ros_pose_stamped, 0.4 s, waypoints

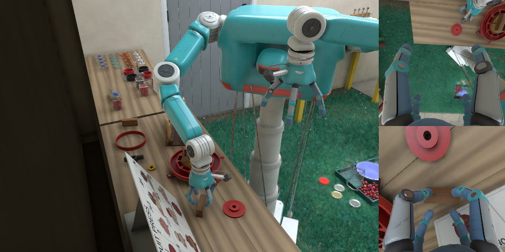R 507 -150 878, 0 1 -100, 79 -62 -1, 50, tips 0 -32 123, 32 0 123, 0 32 123, -32 0 123. L 480 96 1261, 0 0 -100, 0 -100 0, 126, tips 0 73 123, 73 0 123, 0 -73 123, -73 0 123. Base. Camera 1242 116 1664, -78 -32 -53, -36 93 -3
right_pose: {position: {x: 0.5072, y: -0.1503, z: 0.8780}, orientation: {x: -0.900, y: -0.437, z: -0.001, w: 0.004}}
right_gripper: {position: 0.0504}
right_thumb: {thumb_x: 0.0000, thumb_y: -0.0317, thumb_z: 0.1229}
right_index: {index_x: 0.0320, index_y: 0.0000, index_z: 0.1230}
right_middle: {middle_x: 0.0000, middle_y: 0.0321, middle_z: 0.1230}
right_ring: {ring_x: -0.0318, ring_y: 0.0000, ring_z: 0.1226}
left_pose: {position: {x: 0.4802, y: 0.0957, z: 1.2610}, orientation: {x: 1.000, y: 0.000, z: -0.001, w: 0.000}}
left_gripper: {position: 0.1261}
left_thumb: {thumb_x: 0.0000, thumb_y: 0.0727, thumb_z: 0.1231}
left_index: {index_x: 0.0728, index_y: 0.0000, index_z: 0.1231}
left_middle: {middle_x: 0.0000, middle_y: -0.0728, middle_z: 0.1231}
left_ring: {ring_x: -0.0728, ring_y: 0.0000, ring_z: 0.1231}
base: {forward: 0.0000, left: 0.0000, turn_left: 0.000}

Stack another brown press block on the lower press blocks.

right_pose: {position: {x: 0.5073, y: -0.1511, z: 0.8514}, orientation: {x: -0.899, y: -0.438, z: -0.001, w: 0.004}}
right_thumb: {thumb_x: 0.0000, thumb_y: -0.0316, thumb_z: 0.1229}
right_index: {index_x: 0.0319, index_y: 0.0000, index_z: 0.1230}
right_middle: {middle_x: 0.0000, middle_y: 0.0319, middle_z: 0.1230}
right_ring: {ring_x: -0.0319, ring_y: 0.0000, ring_z: 0.1226}
left_pose: {position: {x: 0.4803, y: 0.0959, z: 1.2610}, orientation: {x: 1.000, y: 0.000, z: -0.001, w: 0.000}}
base: {forward: 0.0001, left: 0.0000, turn_left: -0.001}
